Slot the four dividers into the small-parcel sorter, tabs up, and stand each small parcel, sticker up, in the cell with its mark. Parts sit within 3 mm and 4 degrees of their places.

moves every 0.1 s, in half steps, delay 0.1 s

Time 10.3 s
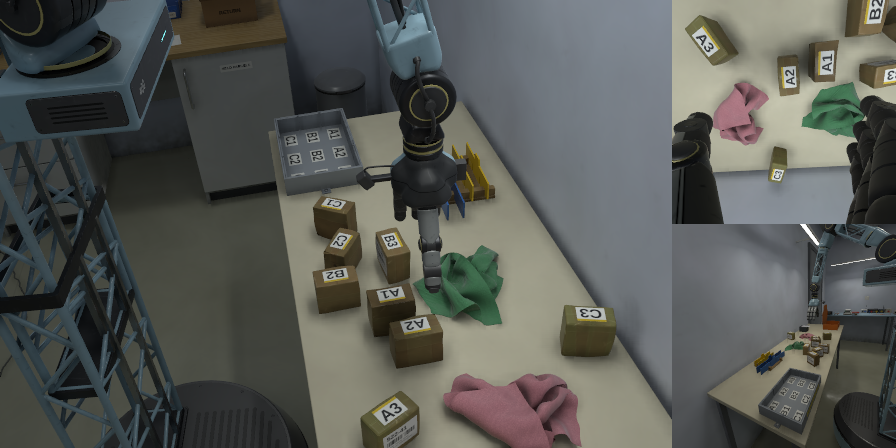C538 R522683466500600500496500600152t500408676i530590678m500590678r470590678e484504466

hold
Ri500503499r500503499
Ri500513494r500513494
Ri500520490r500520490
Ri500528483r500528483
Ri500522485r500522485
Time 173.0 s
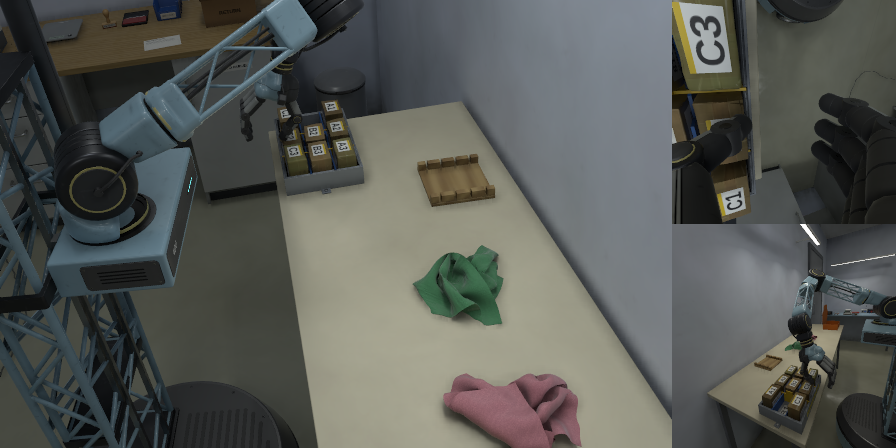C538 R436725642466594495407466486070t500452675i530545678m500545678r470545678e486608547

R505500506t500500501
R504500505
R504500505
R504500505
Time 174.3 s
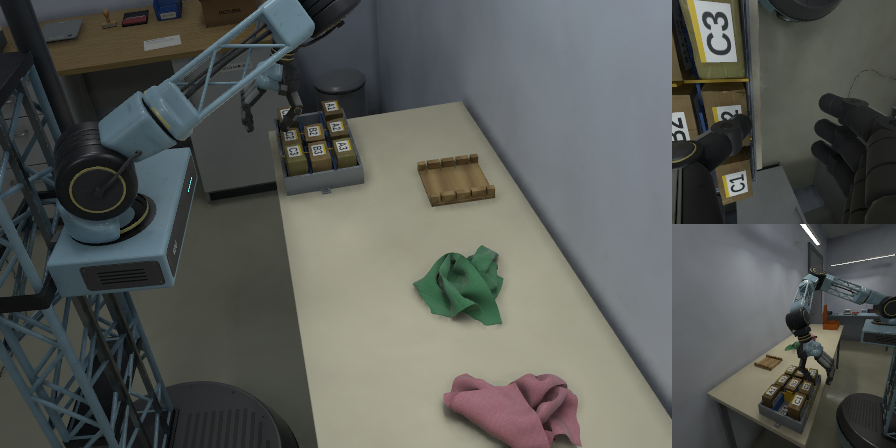C538 R437717644466594495407466486070t500452676i530545678m500545678r470545678e484602545

hold
R500500500
hold
hold
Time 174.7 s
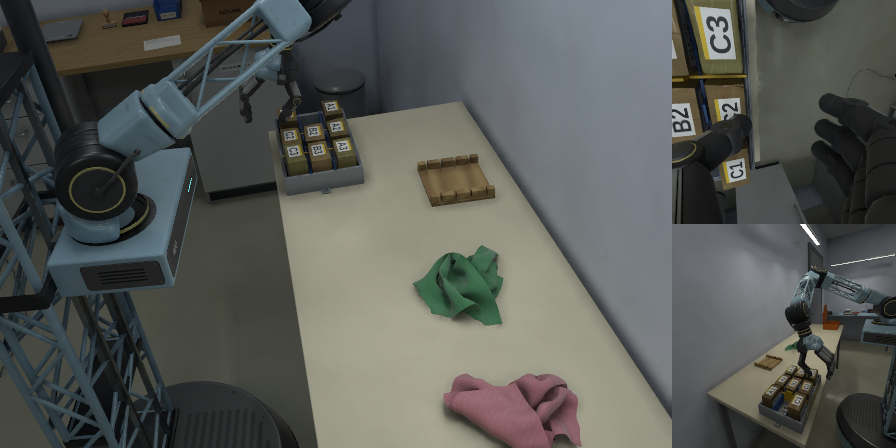C538 R437713644466594495407466486070t500452676i530545678m500545678r470545678e484601545

R499488487500500490500
R502476474502500480500e476444482
R501462454506500465500e466422465
R503462441506500457500e463420459
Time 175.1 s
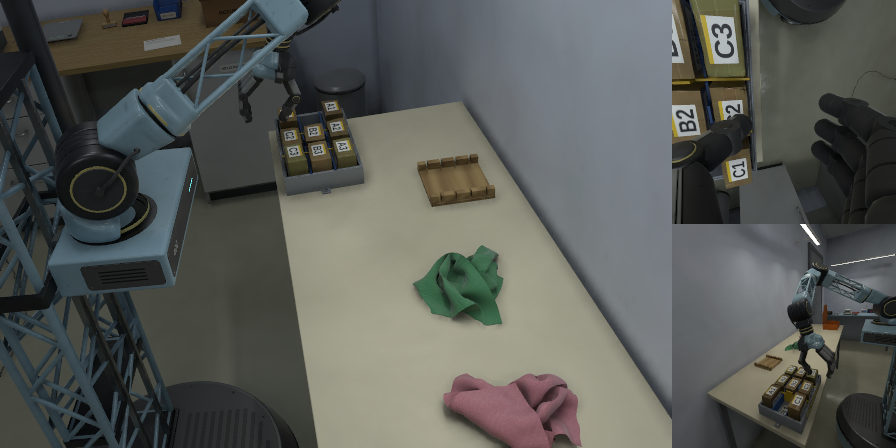C538 R437710641475597496404475486070t500452676i530545678m500545678r470545678e480592541

R503470448507500460500e458424469
R501482464504500471500
R500494483
R501498496499500494500
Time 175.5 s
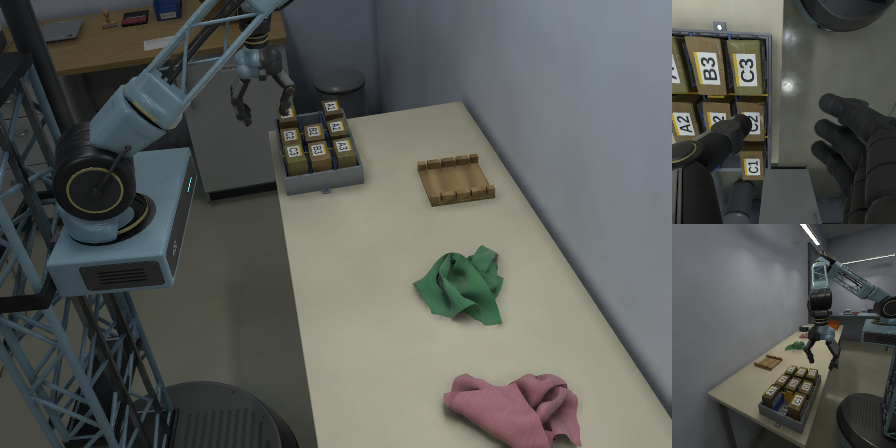C538 R439705632499600500401499485070t500452676i530545678m500545678r470545678e473580537

hold
hold
R498500499
hold
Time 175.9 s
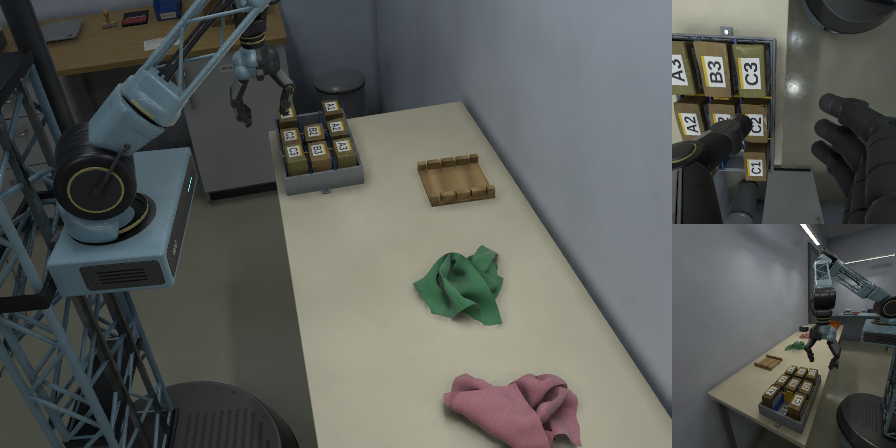C538 R439705632500600499401500485070t500452676i530545678m500545678r470545678e472580537

hold
R498500499
hold
hold
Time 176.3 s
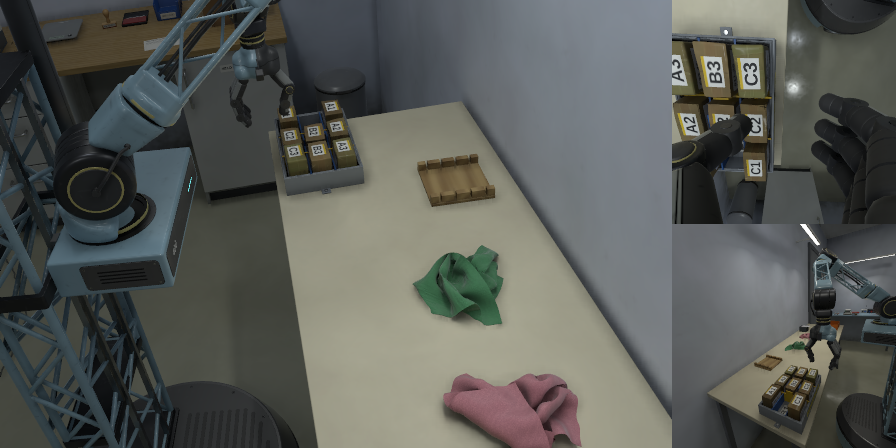C538 R439705631500600499401500485070t500452676i530545678m500545678r470545678e472580537

R500500500
hold
hold
hold
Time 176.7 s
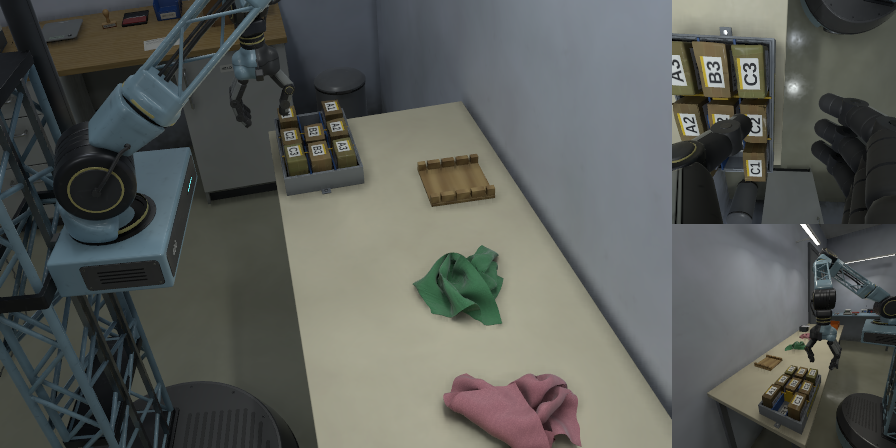C538 R439705631500600499401500485070t500452676i530545678m500545678r470545678e472580537

done
